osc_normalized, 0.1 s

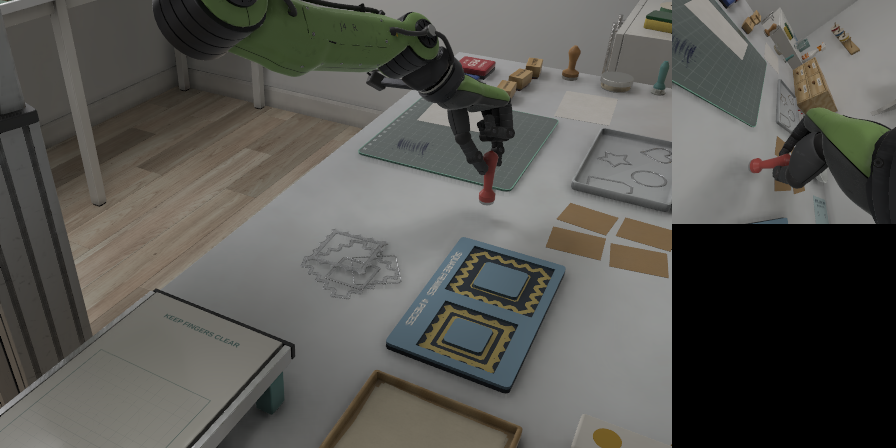R 423 -484 97, 3 -42 -91, 99 -11 8, 6, tips 15 30 124, 16 59 125, 6 44 64, -10 42 56. Camera -350 -946 549, 59 60 -54, 71 -70 0

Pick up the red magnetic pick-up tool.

[0.025, 0.022, 0.000, 0.000, 0.000, 0.013, 1.00, 0.000, 0.000, 0.000, 0.000, 0.000, 0.000, 0.000, 0.000, 0.000, 0.000, 0.000, 0.000]
